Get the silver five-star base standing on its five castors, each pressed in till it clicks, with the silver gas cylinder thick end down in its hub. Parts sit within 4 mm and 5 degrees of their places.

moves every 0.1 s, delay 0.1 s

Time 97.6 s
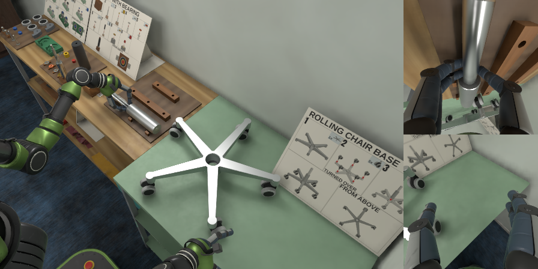C552 R519723317581557510513500401126t500425646i512574647m488574647e398727287 L419750490541591493569474568021t500519645i512482646m488481647e352720403

L503478495508500508500
L505472493511500511500
L508464491514500514500
L510462489515500515500
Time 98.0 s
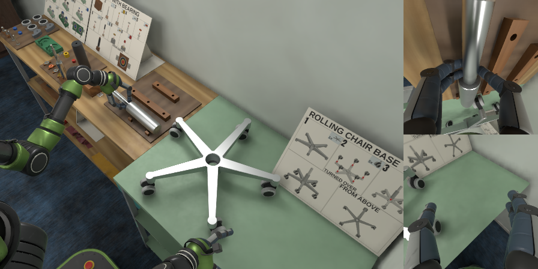C552 R519723317581557510513500401126t500425646i512574647m488574647e397727287 L420743489531595503571475565021t500519645i512482646m488481647e354720401

L512461487516500516500
L514463485515500516500
L516464483515500516500
L517466482515500515500
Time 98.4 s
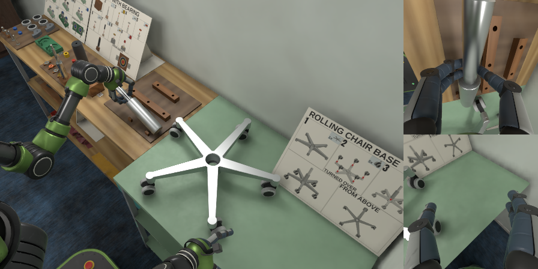C552 R519723317581557510513500401126t500425646i512574647m488574647e397727287 L424730485512597522576477560021t500519645i512482646m488481647e361720399

L518469480516500515500
L520471479516500515500
L521472478516500516500
L523474477515500516500
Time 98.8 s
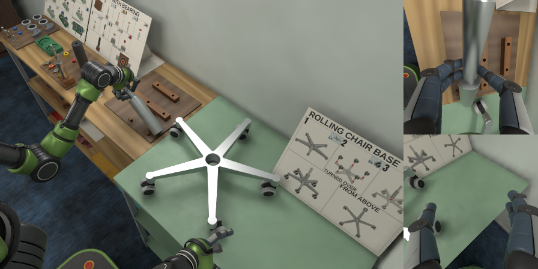C552 R519723317581557510513500401126t500425646i512574647m488574647e397727287 L430720479495591541580480556021t500519645i512482646m488481647e368719395

L524477476515500516500
L524479475515500515500
L525482473515500515500
L526484473516500516500
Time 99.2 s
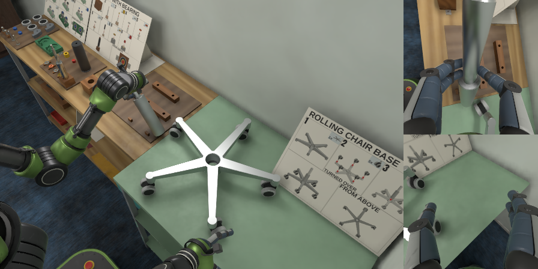C552 R519723317581557510513500401126t500425646i512574647m488574647e397727287 L438712471478579557584486553021t500519645i512482646m488481647e376717389

L527487473516500516500
L527490472516500516500
L527492472515500515500
L526493472515500514500
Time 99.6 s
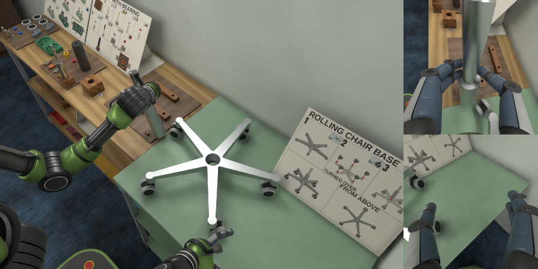C552 R519723317581557510513500401126t500425646i512574647m488574647e397727287 L447707461464561571586492550021t500519645i512482646m488481647e383716383

L522485476514503513500
L518472481512507510500
L511455487509511507500
L506445490506514504500
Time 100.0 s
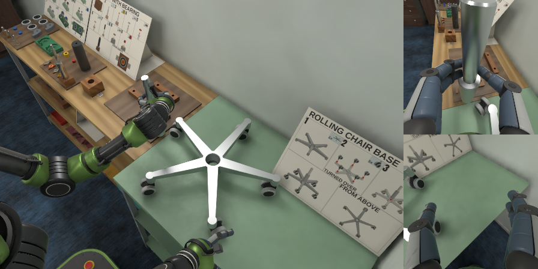C552 R519723317581557510513500401126t500425646i512574647m488574647e397727287 L455701454460542581589498545020t500519645i512483646m488480647e386714379

L504441491505516503500t500475489i500520492m500523490
L507443490504517503500
L516454483504519502500
L528468475503520501500
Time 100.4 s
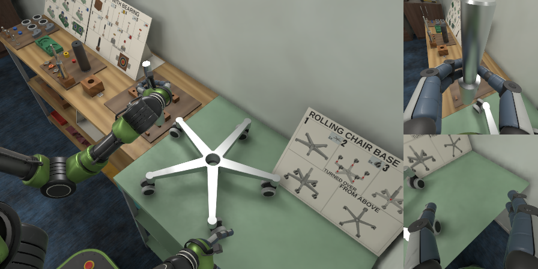C552 R519723317581557510513500401126t500425646i512574647m488574647e397727287 L458682450475536590596499527020t500519645i512483646m488481647e388713378

L538482466502522500500
L543491461501522500500
L545496458500522500500
L546498459500522500500
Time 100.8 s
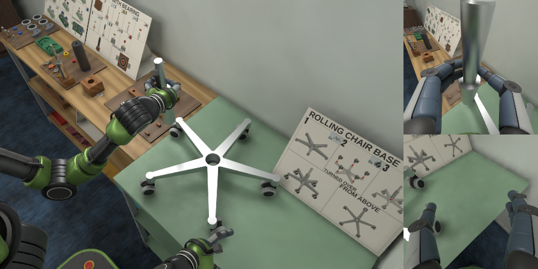C552 R519723317581557510513500401126t500425646i512574647m488574647e397727287 L472676439499534594600500501020t500519645i512482646m488481647e390712374

L547498459500522500500
L546498459500523500500
L546497460500523499500
L546497460500522499500
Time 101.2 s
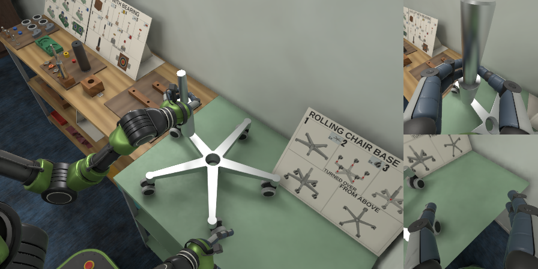C552 R519723317581557510513500401126t500425646i512574647m488574647e397727287 L490676424525534591596501474020t500519645i512482646m488481647e392711370

L544498462500521499500
L540499465500520500500
L528503475500515499500
L516507485500509499500
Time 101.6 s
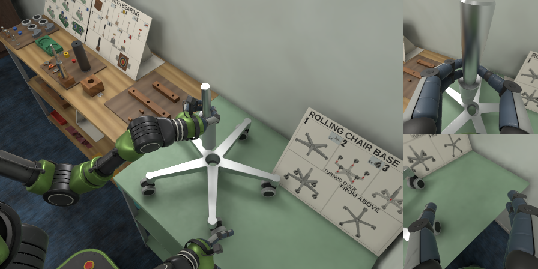C552 R519723317581557510513500401126t500425646i512574647m488574647e397727287 L506676410546534582587500451020t500519645i512482646m488481647e396709369

L506507494
L500503498
L498499499500501500500
hold
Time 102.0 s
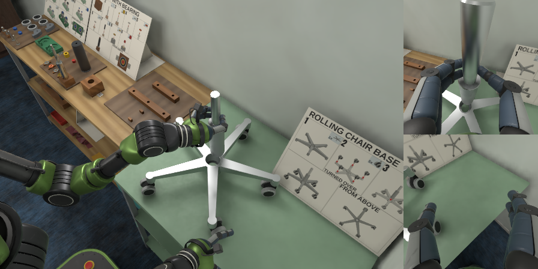C552 R519723317581557511513500401126t500425646i512574647m488574647e397727287 L509679408551534579584500446020t500519645i512482646m488481647e395709369

hold
L494501496
L491504493
L488507490
